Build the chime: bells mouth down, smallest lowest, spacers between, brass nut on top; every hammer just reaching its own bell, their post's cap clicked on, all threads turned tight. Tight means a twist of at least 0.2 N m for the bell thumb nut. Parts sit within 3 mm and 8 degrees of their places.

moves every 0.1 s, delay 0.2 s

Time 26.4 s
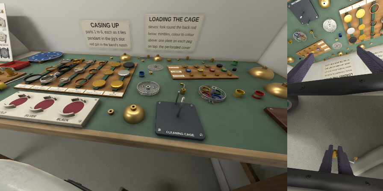C540 R597734194500600500576500565014e606594178 L494489316519585549407500536128e419475277

R500479500e500479500 L500480500e500480500
R500480500e500480500 L500480500e500480500
R500481500e499480500 L500480500e500480500
R500481500e499481500 L500481500e500480500
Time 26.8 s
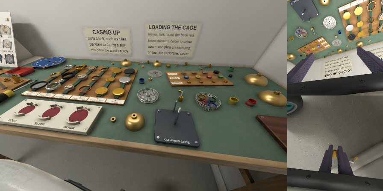C540 R597733195500600500576500565014e606594178 L494489316519585549407500536128e419475278

R500481500e500480500 L500481500e500480500
R500481499e500480500 L500481500e500480500
R500480500e500480500 L500480500e500480500
R500479500e501479499 L500479500e500480500
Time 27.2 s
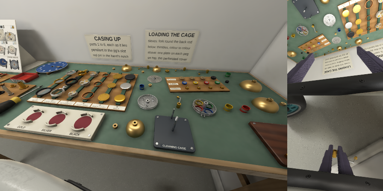C540 R597734194500600500576500565014e606594178 L494489316519585549407500536128e419475277

R500479500e501479500 L500479500e500480500
R500480500e500480500 L500480500e500480500
R500481500e499481500 L500481500e500480500
R500481500e499481501 L500482500e499480501
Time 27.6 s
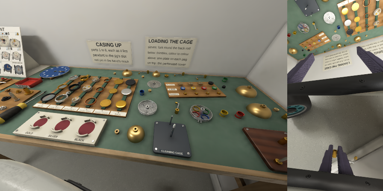C540 R597733194500600500576500565014e606594178 L494489316519585549407500536128e419475277

R500480500e499480501 L500480500e499479501
R500477500e501478499 L500477500e501478500
R500479500e500479500 L500479500e500479500
R500479500e500479500 L500479500e500479500
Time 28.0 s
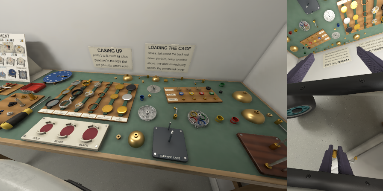C540 R597734194500600500576500565014e606593178 L494489316519585549407500536128e419474278

R500479500e500479500 L500479500e500479500
R500480500e500480500 L500480500e500479500
R500480500e500480500 L500480500e500480500
R500480500e500480500 L500480500e500480500
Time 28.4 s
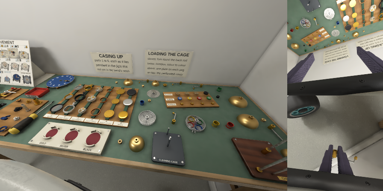C540 R597734194500600500576500565014e606594178 L494489316519585549407500536128e419475278

R500479500e500479500 L500479500e500480500
R500480500e500480500 L500480500e500479500
R500480500e500480500 L500480500e500480500
R500481500e500480500 L500481500e500480500
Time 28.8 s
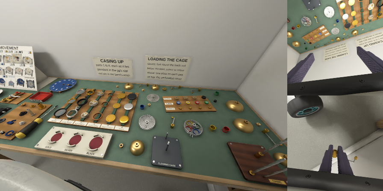C540 R597734194500600500576500565014e606594178 L494489316519585549407500536128e419475278

R500482500e499482501 L500482500e499481500
R500485500e497484503 L500485500e497481501
R500489500e497488503 L500489500e497485501
R500492501e499492501 L500493501e499491500
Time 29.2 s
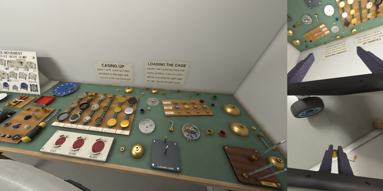C540 R597734194499600500576501565014e606595178 L494490316519585549407500536128e419475278

Re500496500 L500496501e500496500
hold
hold
R500499500
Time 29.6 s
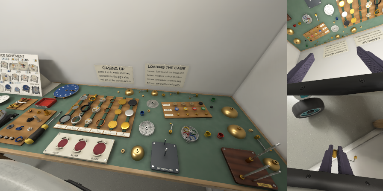C540 R597736194500600500576500565014e605595179 L494491316519585549407500536128e418474278

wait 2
B500500497
B499500487
B498500474
B497500461
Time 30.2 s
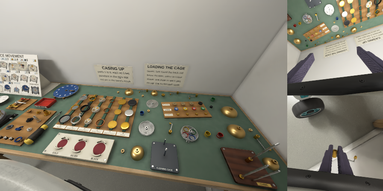C540 R597735194500600500576500565014e605595180 L494491316519585549407500536128e418474278

R500500499 L501499499 B497500450
B496500440
L501500500 B495500432
B495501428
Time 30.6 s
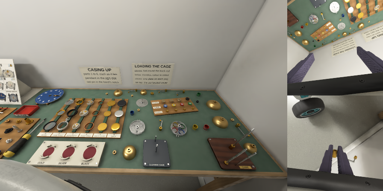C540 R597735194499600500576501565014e606595182 L494491316519585549407500536128e417474276

R500500499 B495501426
R500499500500501499500 B495500427
B495500430
R500500500 B495500436
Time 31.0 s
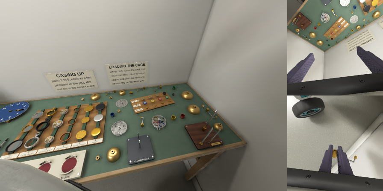C540 R597735194500600500576500564014e606595182 L494491316519585549407500536128e417474276

B496500444
B497500454
B498500466
R500500501500499500500 L499500500 B499500479
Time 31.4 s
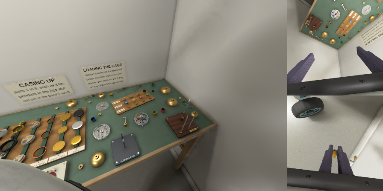C540 R597735194500600500577500564014e605595181 L494491316519585549407500536128e417474277

B501500490
B507500487
B518500472
B528499455
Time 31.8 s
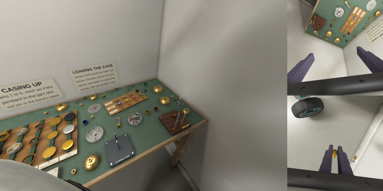C540 R597735195500600500576500565014e605595179 L494491316519585549407500536128e418474278

B533499445
R500500499 B532499446
B526499457
R500500500 B515499474
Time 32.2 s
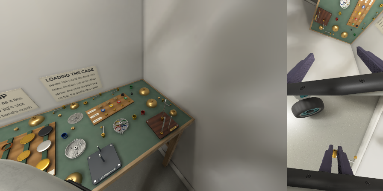C540 R597735194500600500576500565014e605595179 L494491316519585548407500536128e416474274

hold
R500499501
L498499498
hold
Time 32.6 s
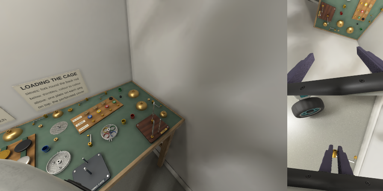C540 R597735194500600500576500565014e604595178 L494491316519585548407500536128e418474278

hold
hold
hold
R497486515501497501500
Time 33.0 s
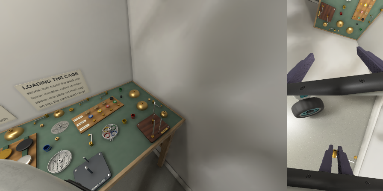C540 R597735194500600500576500565014e605595179 L494491316519585549407500536128e418474278

R494471531502494502500
R493461541502492503500
R491456546503491503500
R491453548503490504500
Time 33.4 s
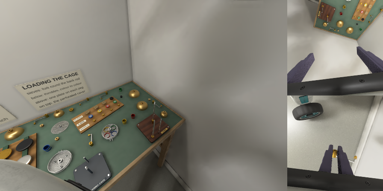C540 R595727203499600502572500569014e609591179 L494491316519585549407500536128e418474278

R491453549503490504500
R490454549503490504500
R489454549503490505500
R487453548504491506500
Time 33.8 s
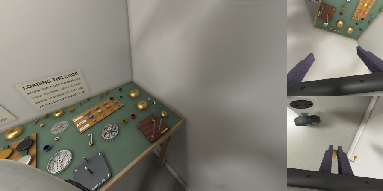C540 R592707224493600506562500579014e619579183 L494491316519585549407500536128e418474278

R483452546505492507500
R478451544505493509500
R474451543506494511500
R470451541507495514500
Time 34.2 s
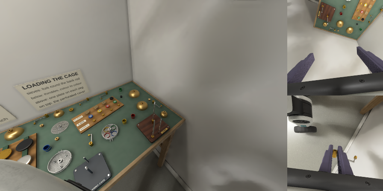C540 R585686245483598510551500586014e624572187 L494491316519585549407500536128e418474278

R466451538508496516500
R461451534509497518500e504491507
R457450532509498519500
R453450529510499521500
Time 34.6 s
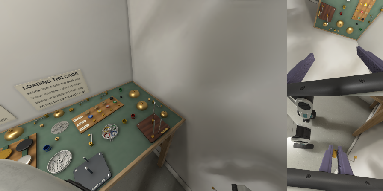C540 R571664262462590519544500590014e626567190 L494491316519585549407500536128e418474278

R450451526511500523500
R448452523512502524500
R446451521512502525500
R447451520512502526500
